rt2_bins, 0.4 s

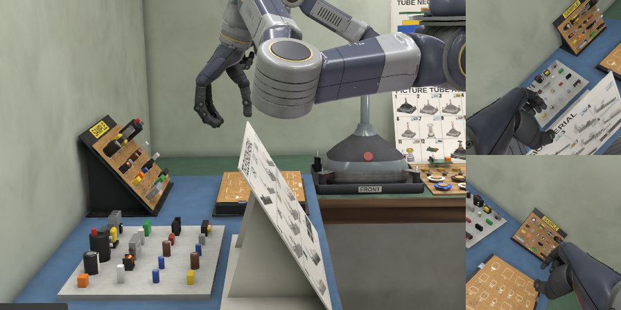R 578 -350 326, 0 -1 -100, 97 24 0, 13, tips 15 27 125, 15 66 126, 6 44 75, -10 40 66, -21 39 60. L 478 127 314, -28 -10 -95, -96 -3 28, 43, tips 15 -18 124, 21 -75 125, 4 -76 125, -12 -77 122, -28 -80 110. Base. Camera 95 1351 531, 29 -93 -22, -96 -29 -3

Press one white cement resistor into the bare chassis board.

0 128 128 128 128 128 128 222 128 128 128 128 128 128 128 128 128 128 128 128 128 128 128 109 128 84 128 128 128 179 128 122 127 128 132 128 128 131 128 128 131 128 128 132 128 128 128 128
